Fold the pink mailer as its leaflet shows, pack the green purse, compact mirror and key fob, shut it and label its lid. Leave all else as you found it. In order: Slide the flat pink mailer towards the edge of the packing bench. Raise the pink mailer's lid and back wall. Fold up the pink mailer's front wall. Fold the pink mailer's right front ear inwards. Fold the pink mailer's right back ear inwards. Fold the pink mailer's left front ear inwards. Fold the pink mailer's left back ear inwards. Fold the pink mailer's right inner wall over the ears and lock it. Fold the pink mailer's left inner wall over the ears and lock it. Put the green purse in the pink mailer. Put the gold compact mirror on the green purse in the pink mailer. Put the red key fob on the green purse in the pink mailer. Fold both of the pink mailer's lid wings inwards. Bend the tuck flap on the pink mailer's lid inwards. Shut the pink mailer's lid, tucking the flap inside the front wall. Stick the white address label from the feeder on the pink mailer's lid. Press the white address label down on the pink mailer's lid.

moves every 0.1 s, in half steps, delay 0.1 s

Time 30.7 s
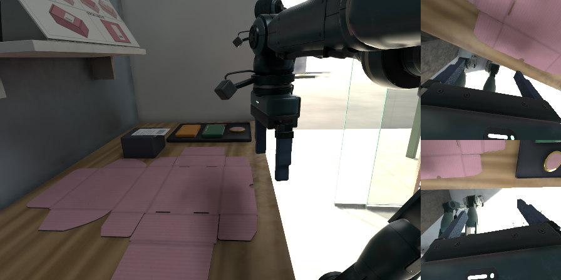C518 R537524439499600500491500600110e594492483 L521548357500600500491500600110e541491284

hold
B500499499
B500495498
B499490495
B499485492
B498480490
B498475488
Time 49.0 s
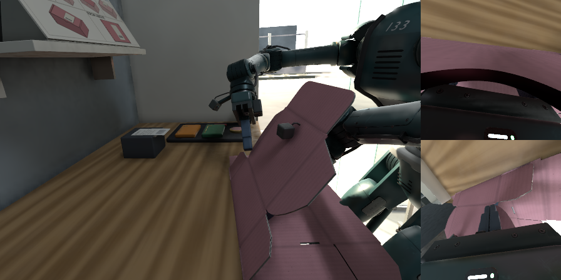C518 R515552392502578437524561576000e551505492 L520574366434574510515501599100e568508291

R418508525463520483500
R419522530468528483500
R426528539474530485500
R452518557485520490500
R481504571493508496500
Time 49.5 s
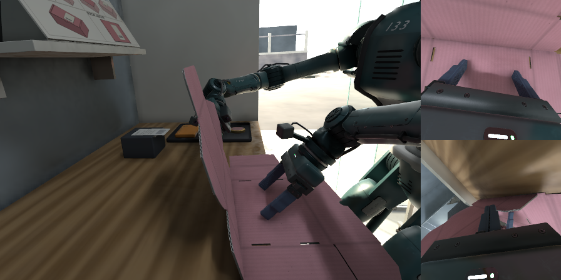C518 R494555400497554416547575547000e555522494 L520574366434575509515501599100e568508291

R495496579
R495494579
R495494579
R497494573
R499498545
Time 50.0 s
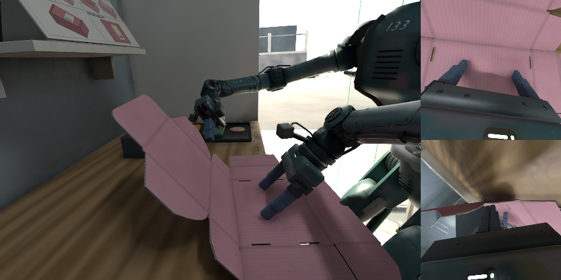C518 R492553419496553415548576545000e559522504 L520574366434575509515501599100e568508291

R499500516
hold
hold
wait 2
R496504499
hold
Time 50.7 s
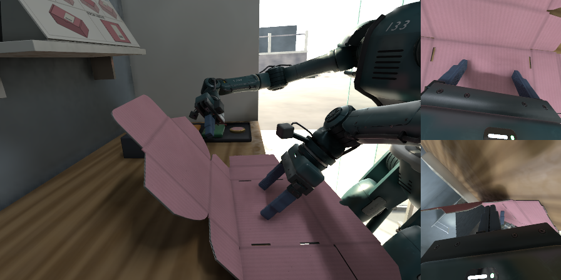C518 R492553425496553415548576545000e561522507 L520574366434575509515501599100e568508291

hold
hold
R529490525515500510500e520472545 L492514516499502490500
R560480547529500517500e544448582 L484514530500504483500
R580478554536502522500e553436589 L472516549500504476500
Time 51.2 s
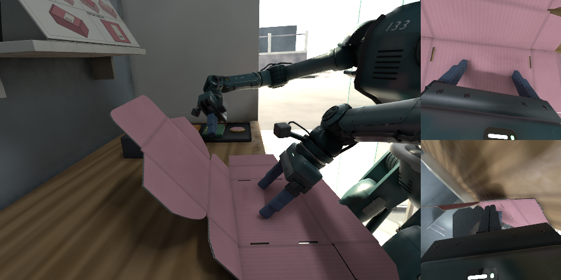C518 R496551428493558419544574550000e562520510 L519574368436577509516501599100e567508291

R585488542537502520500 L466516561498504470500
R590496527537500520500 L460518574496504463500
R591508511537500520500 L457518582495504461500
R490502501497500498500 L499502497500500500500
hold
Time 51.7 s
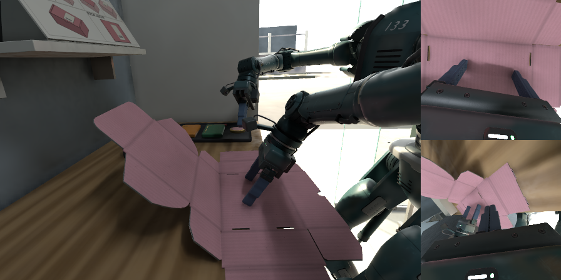C518 R518550436480578441532563571000e575505528 L514574378449586509518500598100e555505302

hold
R501498498
R501498498
R500502500
R521506497508500506500 L498506499
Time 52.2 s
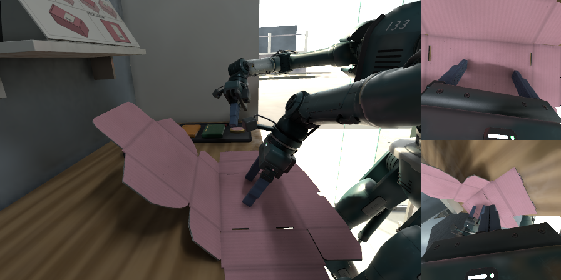C518 R511549435484573434536567565000e573508526 L513574378449586509517500598100e555505302

R551512493521500512500 L499510502
R569514491528500516500 L497510505501500496500
R570514492528502516500 L494510513500500493500
R569516491528502516500 L489512519499500490500
R568516488528500516500 L487512523499502487500
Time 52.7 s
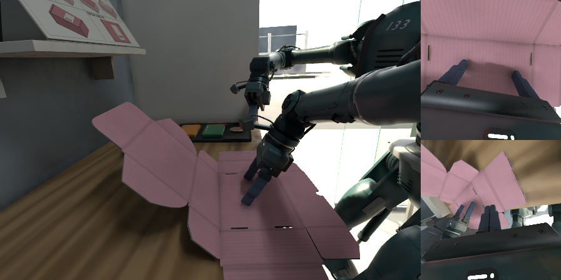C518 R525552434474582449529557577000e575503528 L513574379451587508517500599100e554505303

R566516484528500516500 L487512523498502484500
R562518479529500515500 L485512526498502484500
R554520469529500515500 L483512532498502484500
R545520458528500516500 L483512532498502484500
R535522449528502516500 L483512532498502484500
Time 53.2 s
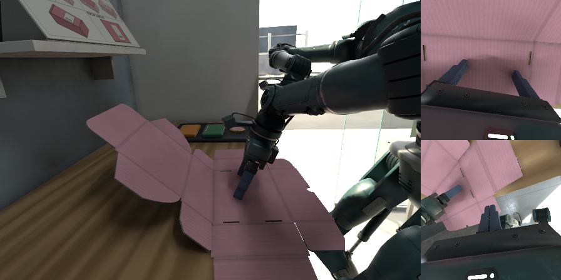C518 R542557428461587472521539590000e567501521 L509574385463593507518500598100e548504310

R525524442528502516500 L483512529500502483500
R515526438528500516500 L483512529498502484500
R507526435528500516500 L484512530498502484500
R506524434528500516500 L485512529497504486500
R504522433528500516500 L485512526498502489500
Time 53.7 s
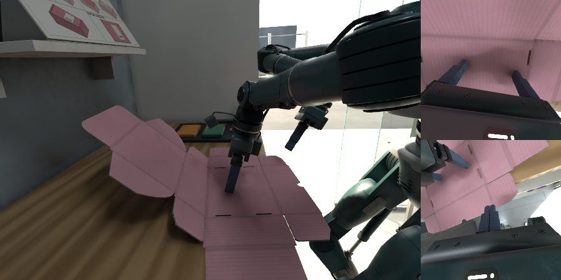C518 R548563412447584494518518597000e550503488 L505574392476597504519500598100e542503320

R503522435528500516500 L487512523499502490500
R505520436526500515500 L489512519498500492500
R503514456518500509500 L494512513499502494500
hold
R498502499
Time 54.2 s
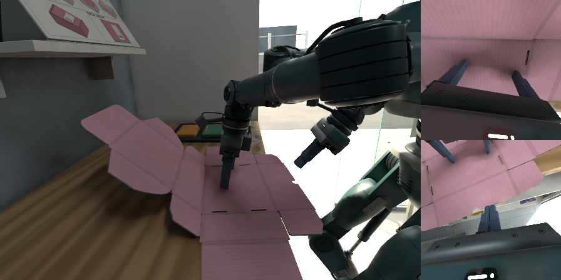C518 R549568398437577511517500598000e548505456 L503575397484599503520500598100e539504327

hold
R500502500 L499510502
R502514508500496500500 L496498488500496500500
R504530519500492500500 L493484471500490500500
R504538522500488500500 L487480448500484500500
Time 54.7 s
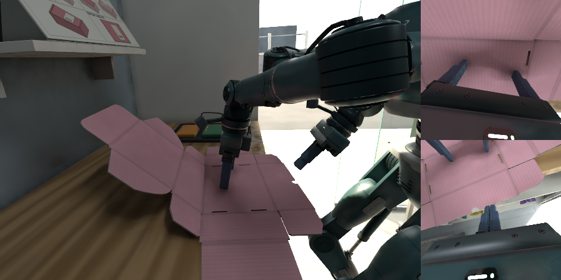C518 R549570399437577510515500599000e548506456 L502574395484599503518500598100e539504326

R505540521500488500500 L485488432502480501500
R494542516500488500500 L482498423502478501500
R483540508500488500500 L482502423500478500500
R469532503500488500500 L490510447498486499500
R464522500498488499500 L496518478
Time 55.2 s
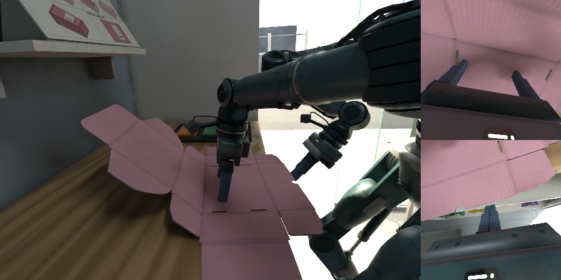C518 R547580403436576503504500600000e548508460 L498572377483599500500500600100e545502314

R474490499495488497500 L499524497499498502500
R491452499489490495500 L500524500
R496432499483488486500 L503520499500500500500
R486432500477484477500
R472436498473482472500 L503522499
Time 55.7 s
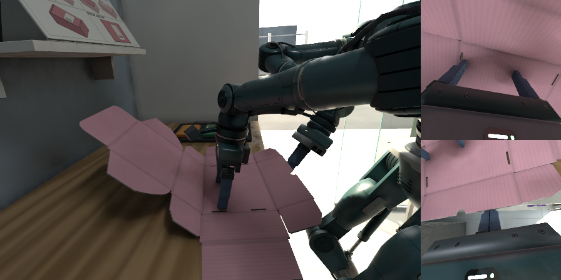C518 R542570403445582486492512599000e547498476 L498575376482598500498500600100e545503313

R462438496471482471500
R450446495471486468500
R442458497472488467500
R432472498476492467500
R426484499481496471500
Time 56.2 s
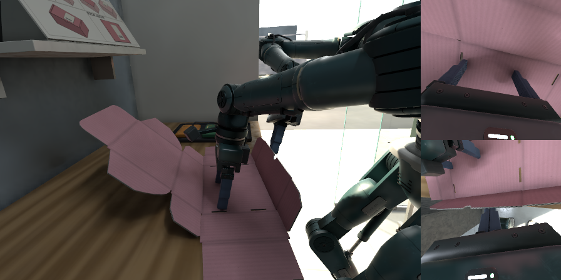C518 R530559402473588460487538592000e553494497 L498575376482598499498500600100e545504313

R426502499484498477500
R428518500487498484500
R450520500491500492500
R476510500
hold
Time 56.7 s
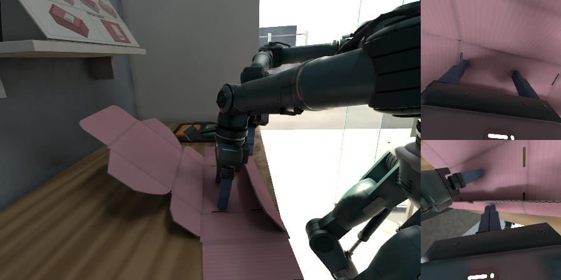C518 R517561401485586451492548587000e553500497 L498575376482598499498500600100e545504314

hold
hold
R497502501
R522494503503500502500
R555484508507500504500
R575498524503500499500
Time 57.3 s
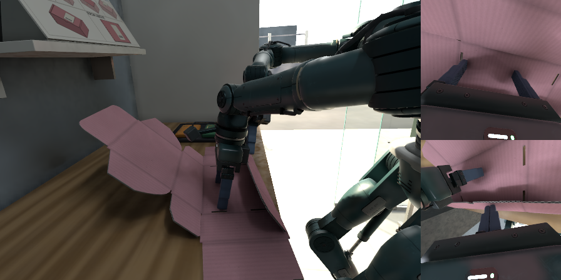C518 R521559402484586452491547588000e553499498 L498575376482598499498500600100e545504314

R574520540494500491500
R565538553487500484500
R557544555482498483500
R538532537487498487500
R514516514
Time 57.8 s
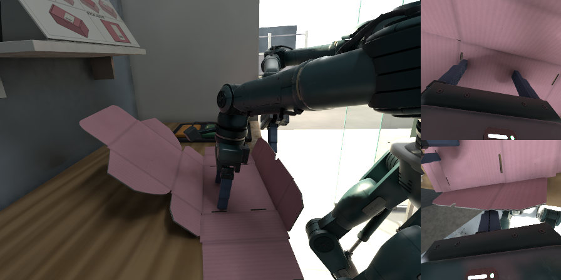C518 R538565414491583445495555583000e561503513 L498575376482598499498500600100e545504313

hold
hold
R495506525493506488500 L504518498
R491510552484514477500 L504516498
R489514567480518472500
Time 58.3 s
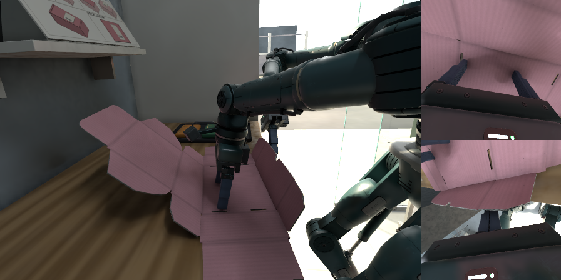C518 R538567418496581442501558581000e565505517 L498575376482598500498500600100e545503314

R485512562482516473500
R463502548488510482500e526512522
R439494529497504493500 Le499498502
R429490505508502498500
R431490488519500501500
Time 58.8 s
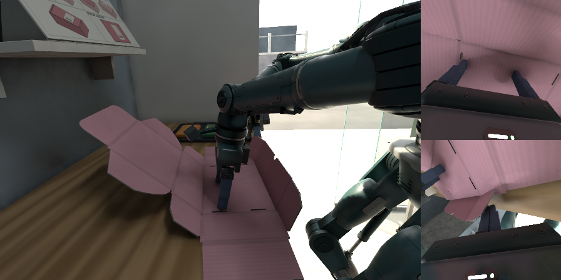C518 R527567430502576435518564575000e571509524 L498575376482598500498500600100e545503314

R437490472528500505500
R446492459536500507500
R460494449538500511500
R475496440534496511500
R494502433521488502500
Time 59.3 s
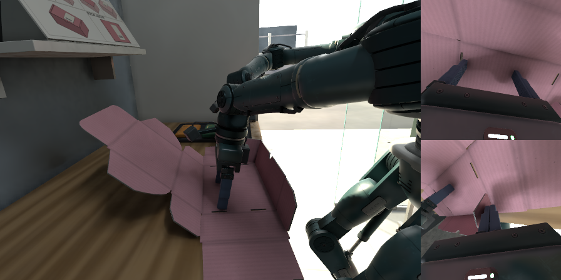C518 R516565420497590457514543589000e558501508 L498575376482598500498500600100e545502314

R514510430507482493500
R535520437499480487500
R546524449497480486500e486520459
R532518471499488490500e492510476
hold
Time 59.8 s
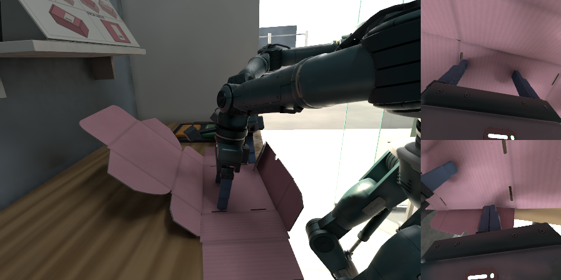C518 R522569405511592463503537593000e551502491 L498575376482598500498500600100e545502314

hold
R496498507499502502500
R471488536499512509500
R443476570499524516500
R433476592496528514500
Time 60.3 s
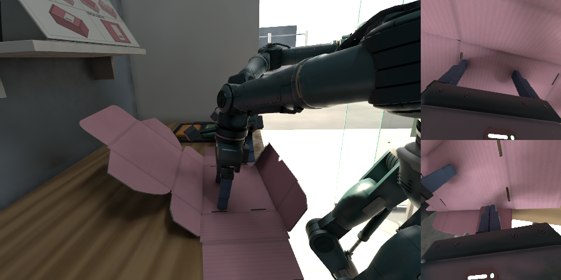C518 R519567409505592462506537593000e551501493 L498575376482598500498500600100e545502314

R437484597488526507500
R431490591477524499500
R419492581467520495500
R408496566460520492500
R402502552458522491500
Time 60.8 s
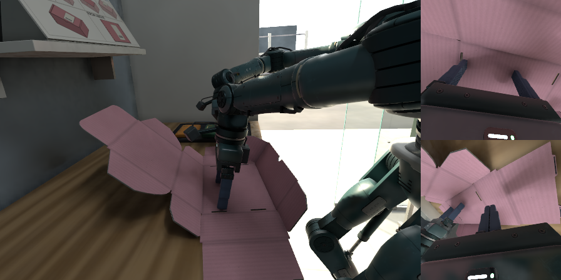C518 R500563432494584445525554580000e559504510 L498575376482598500498500600100e545502314

R404508535461522490500
R410512519464520493500
R420514509470516494500
R437512501482510498500
R454510493
